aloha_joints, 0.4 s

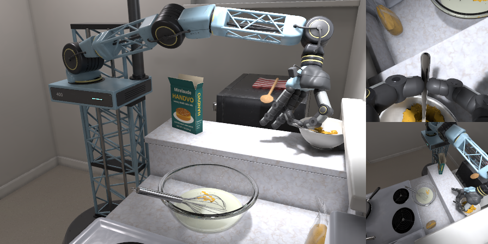R joints -78 70 34 32 -59 87 -141, 234 936 83, 45 -1 -89, -46 -86 -22, 2, tips 0 -16 158, 30 115 165, 0 9 160, -30 115 165. Torso joints 631. Camera 1116 969 416, -85 -39 -35, -41 91 -2
[-1.369, 1.223, 0.590, 0.561, -1.022, 1.515, -2.458, 0.01, 0.000, -0.016, 0.158, 0.030, 0.115, 0.165, 0.000, 0.009, 0.160, -0.030, 0.115, 0.165, 0.631]

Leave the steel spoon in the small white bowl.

[-1.370, 1.224, 0.590, 0.559, -1.022, 1.516, -2.459, 0.03, 0.000, -0.018, 0.158, 0.030, 0.113, 0.166, 0.000, 0.011, 0.160, -0.030, 0.113, 0.166, 0.631]
